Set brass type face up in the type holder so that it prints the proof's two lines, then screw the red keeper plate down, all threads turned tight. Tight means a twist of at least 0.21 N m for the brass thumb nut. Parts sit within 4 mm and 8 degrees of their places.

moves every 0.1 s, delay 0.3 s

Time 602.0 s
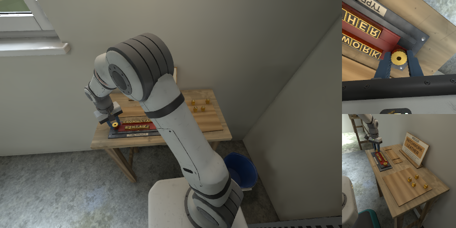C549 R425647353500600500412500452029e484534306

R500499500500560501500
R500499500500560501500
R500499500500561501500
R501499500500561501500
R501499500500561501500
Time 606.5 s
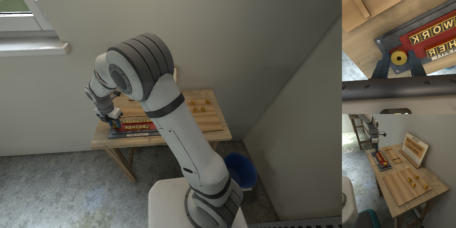C549 R425647354500600500600500503035e484534306

R500500500500462500500
R500500499500484500500
hold
hold
hold
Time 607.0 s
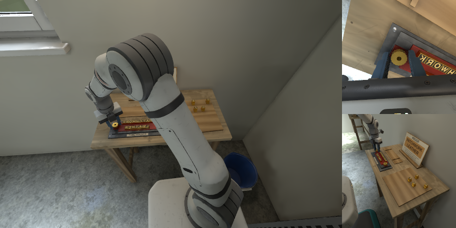C549 R425647353500600500578500562035e484534307

R500500500500500500465
hold
hold
hold
R500499500500513500500
R500499500500535500500
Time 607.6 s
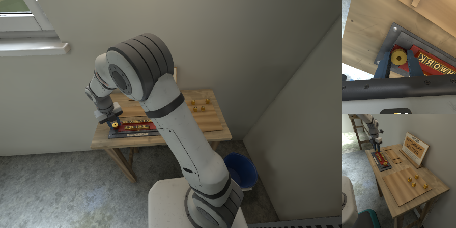C549 R425647353500600500578500562029e484534306

R500499500500552500500
R500499500500559500500
R500499500500560500500
R500499500500561501500
R500499500500561501500
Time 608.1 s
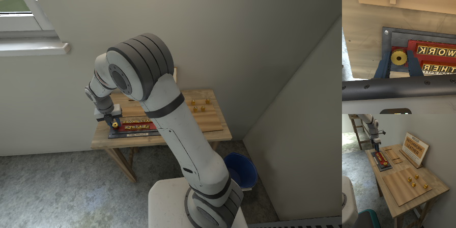C549 R425647353500600500600500496029e484534306

R500499500500561501500
R501499500500561500500
R501499500500561500500
R501499500500560500500
R501499500500560501500
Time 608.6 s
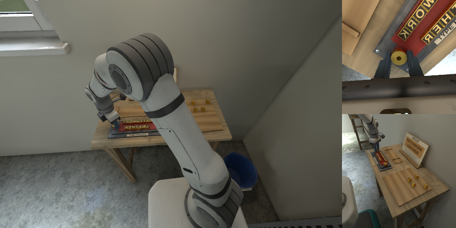C549 R425647353500600500556500417029e484534306

R501499500500560501500
R501499500499561501500
R501499499499561500500
R501499499499561500500
R501499499499561500500
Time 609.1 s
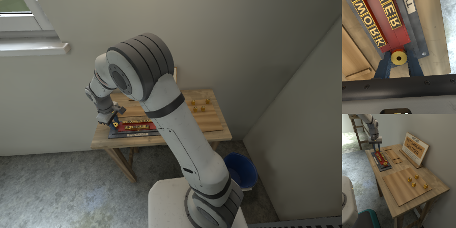C549 R425648354500600500448500415029e484534306

R501499499499561500500
R500499499500560500500
R500499499500560501500
R500499499500560501500
R500499499499561501500
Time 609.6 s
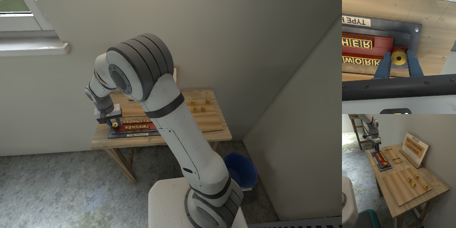C549 R425648354501600500400501502029e484534306

R500499499499561501500
R500499499500561501500
R500499499500561500500
R500499499500560500500
R500499499500560501500
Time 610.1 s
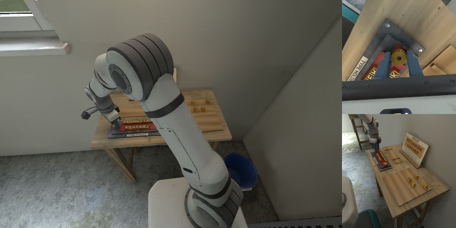C549 R425648354500600500442500582029e484534306

R500499499500561501500
R500499500500549501500
R500499500500526500500
hold
hold
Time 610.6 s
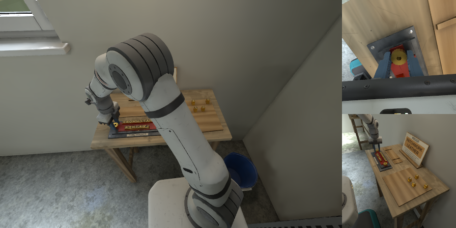C549 R425648354500600500541500591029e484534306

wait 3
R500498500
hold
hold
R500498500500500500510
R500498500500500500506
hold
hold
R500500500500488500500
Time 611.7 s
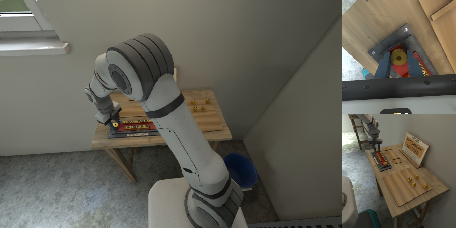C549 R425647354500600500543500590034e484534306

R500500500500466500500
R500500500500448500500
R500500500500440500500
R500501500500439499500
R500501499500439499500
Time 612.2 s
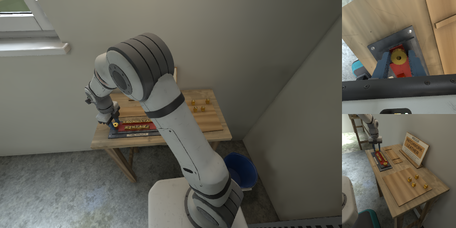C549 R425647354500600500506500600035e484534306

R500500499500440500500
R501500500500440500500
R501500500500440500500
R500500500500439499500
R500500500500439500500
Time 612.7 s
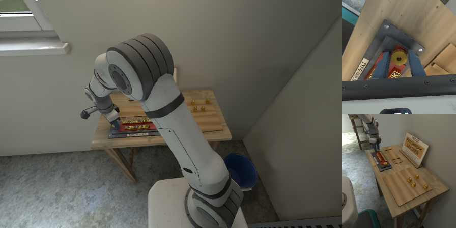C549 R425647354500600500411500546035e484534306

R500499500501439500500
R500500500501440500500
R500499500500440500500
R500500500500439499500
R500500500500439499500
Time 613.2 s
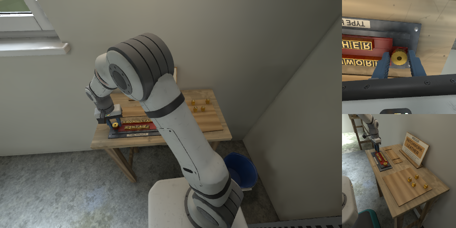C549 R425647354500600500410500456035e484534306

R500500499501439500500
R500500500500440500500
R500499500500440500500
R500500500500440499500
R500500500501439500500
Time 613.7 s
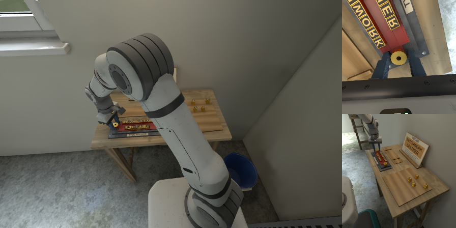C549 R425647353500600500493500400035e484534306

R500500500501439500500
R500499500500440500500
R500500500500440499500
R500500500500439500500
R500500500501439500500
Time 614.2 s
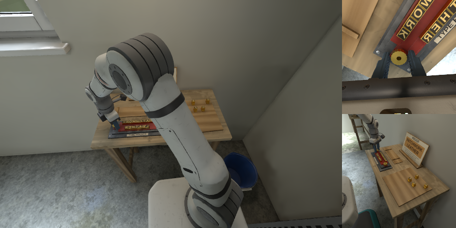C549 R425647354500600500582500443035e484534306

R500499500501440500500
R500500500500440500500
R500500500500452500500
R501500500500474500500
hold
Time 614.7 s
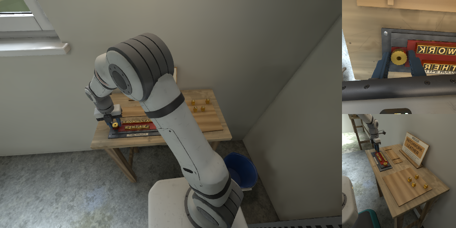C549 R425647354500600500591500542035e484534307

R500500500500499500500
hold
hold
hold
hold
hold
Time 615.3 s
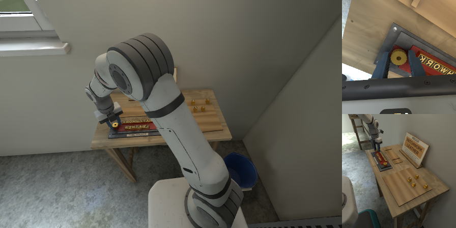C549 R425648354500600500578500562035e484534307

R500500499
hold
hold
hold
R500500500500500500465
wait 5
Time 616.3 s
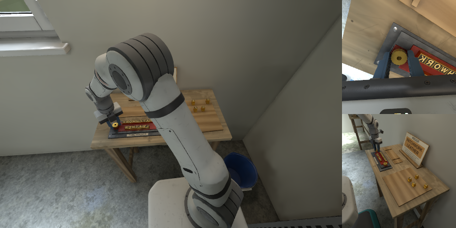C549 R425648353500600500578500562029e484534306

R500500500500513500500
R500500500500535500500
R500500500500552500500
R500500500500559500500
R500500500500560500500
R500500500500561501500
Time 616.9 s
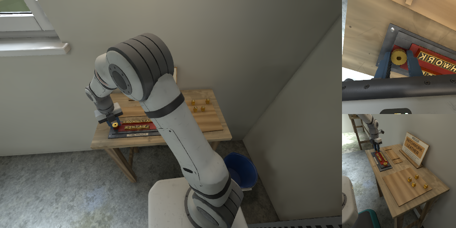C549 R425648353500600500596500527028e484534306

R500500500500561501500
R500499500500561501500
R500499500499560500500
R500499500499560500500
R500499500500561500500
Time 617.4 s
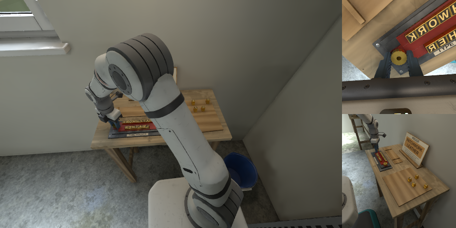C549 R425648353500600500579500438028e484534306

R500499500500561500500
R500499500500561501500
R500499500500561501500
R500499500500561501500
R500499500500560500500
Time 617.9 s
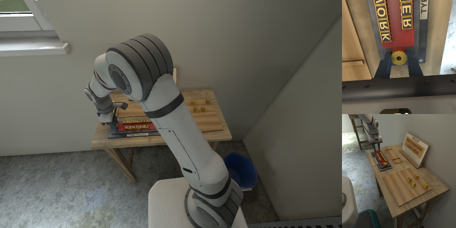C549 R425648354500600500487500401028e484534307

R500499499499560500500
R500499499499560501500
R500499499500561501500
R500499499500561501500
R500499499500561501500
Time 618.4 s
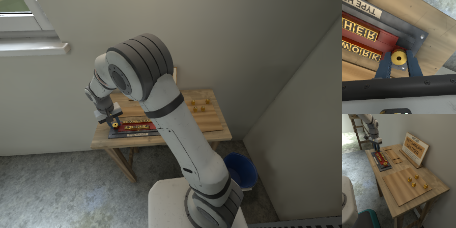C549 R425648354500600500408500461027e484534306

R500499499499560501500
R500499499500560501500
R500499499500561501500
R500499499500561501500
R500499499500561501500
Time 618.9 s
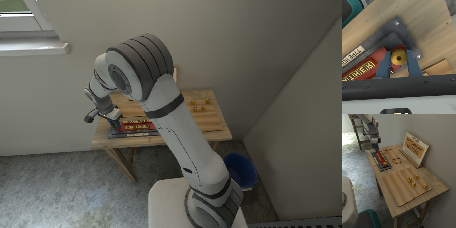C549 R425648354500600500420500560027e484534306

R500499500500561501500
R500499500500561501500
R500499500500548501500
R500499500500526501500
hold
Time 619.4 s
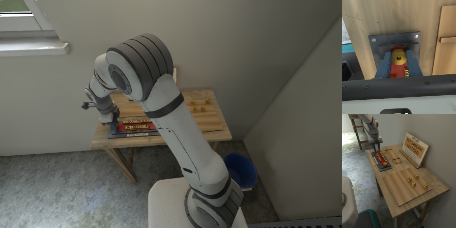C549 R425648354500600500512500599027e484534307

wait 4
R500498500
hold
hold
R500498500500500500510
R500498500500500500508
hold
hold
